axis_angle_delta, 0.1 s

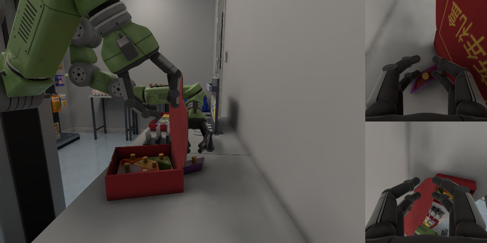R 540 -210 1029, 37 38 -85, -80 -33 -50, 24, tips 18 -20 146, 18 20 147, -18 20 147, -18 -20 146. L 570 49 849, 12 -75 -65, -99 -16 0, 24, tips 18 20 147, 18 -20 147, -18 -20 147, -18 20 147. Base. Camera 654 -579 1083, -19 96 -23, 98 20 1

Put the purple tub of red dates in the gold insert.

right position: 0.0 0.0 0.0; gripper: 2.4; thumb: 0.0 0.0 0.0; index: 0.0 0.0 -0.1; middle: 0.0 0.0 0.1; ring: 0.0 0.0 0.0
left position: 0.0 0.0 -0.4; gripper: 2.4; thumb: 0.0 0.0 0.0; index: 0.0 0.0 0.0; middle: 0.0 0.0 0.0; ring: 0.0 0.0 0.0
base: 0.0 0.0 0.0
